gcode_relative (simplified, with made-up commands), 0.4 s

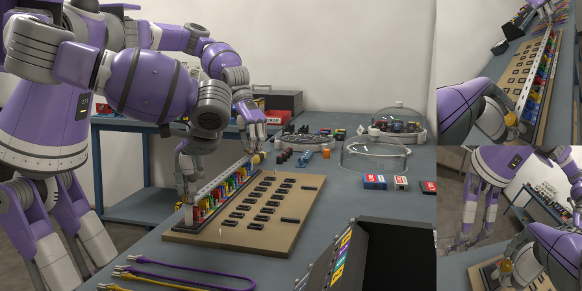R 434 -226 88, -3 5 -100, -61 79 6, 29, tips 15 25 124, 23 68 125, 7 69 126, -10 40 66. L 434 224 86, 4 -4 -100, -73 69 -5, 29, tips 15 -25 124, 24 -69 125, 6 -69 125, -10 -41 66. Base. Camera 797 -1075 384, -32 92 -21, 94 33 0

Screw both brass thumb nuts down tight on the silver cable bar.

T1 G91 G1 X0.3 Y0.6 Z-0.5 A-0.4 B-0.2 C31.5 S28.8
T2 G91 G1 X-0.2 Y-0.5 Z-0.7 A0.1 B0.2 C29.3 S29.5
